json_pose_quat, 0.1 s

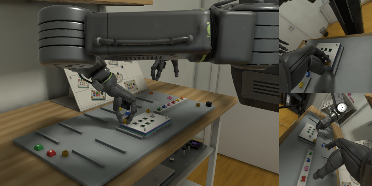R 442 -127 139, 0 0 -100, 34 94 0, 81, tips 13 -10 103, 20 87 105, 5 89 105, -8 34 55, -18 33 50. L 432 117 47, 0 0 -100, 58 81 0, 6, tips 14 -29 104, 22 -48 105, 4 -46 104, -9 -36 47, -18 -35 43. Base. Camera -41 673 361, 58 -76 -30, -79 -61 3
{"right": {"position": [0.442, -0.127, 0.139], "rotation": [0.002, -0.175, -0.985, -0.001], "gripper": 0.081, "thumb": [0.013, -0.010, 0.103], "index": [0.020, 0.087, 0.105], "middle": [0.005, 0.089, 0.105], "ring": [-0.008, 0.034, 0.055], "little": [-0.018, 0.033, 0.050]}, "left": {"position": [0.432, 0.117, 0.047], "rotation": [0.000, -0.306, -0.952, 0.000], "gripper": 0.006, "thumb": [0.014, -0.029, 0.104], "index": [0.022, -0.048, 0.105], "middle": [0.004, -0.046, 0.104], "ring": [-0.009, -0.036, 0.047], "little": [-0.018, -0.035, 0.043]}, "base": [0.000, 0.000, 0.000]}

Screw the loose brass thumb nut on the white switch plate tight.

{"right": {"position": [0.439, -0.131, 0.135], "rotation": [-0.001, -0.168, -0.986, 0.001], "gripper": 0.070, "thumb": [0.012, 0.002, 0.104], "index": [0.020, 0.081, 0.105], "middle": [0.005, 0.079, 0.105]}, "left": {"position": [0.431, 0.117, 0.048], "rotation": [0.001, -0.307, -0.952, -0.001], "gripper": 0.000, "thumb": [0.011, -0.035, 0.102], "index": [0.020, -0.044, 0.104], "middle": [0.004, -0.045, 0.104]}}
